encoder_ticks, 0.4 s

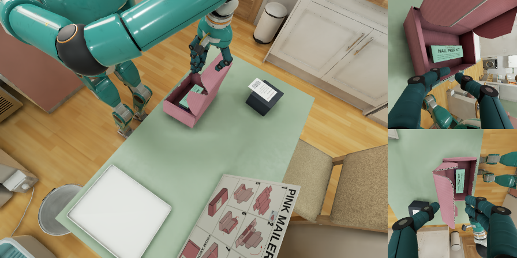R joints 116 37 -60 68 -78 105 59, 534 -18 310, -4 14 -99, -100 -2 4, 48, tips 0 -33 145, 12 32 146, -12 32 146. L joints 62 81 -57 123 -66 29 -62, 429 103 116, 18 -81 -56, -19 -58 79, 18, tips 0 13 146, 12 -12 147, -12 -32 151. Torso joints 442. Base. Camera 684 -423 717, -15 41 -90, 84 53 10
3372,2472,1365,2819,1161,3237,2723,48,0,-33,145,12,32,146,-12,32,146,2748,2965,1399,3445,1299,2374,1344,18,0,13,146,12,-12,147,-12,-32,151,442,0,0,2048

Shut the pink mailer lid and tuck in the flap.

3370,2472,1365,2817,1160,3236,2720,48,0,-33,146,12,32,146,-12,32,146,2787,2907,1445,3223,1453,2604,1269,23,0,13,145,12,-12,146,-12,-42,152,442,0,0,2048
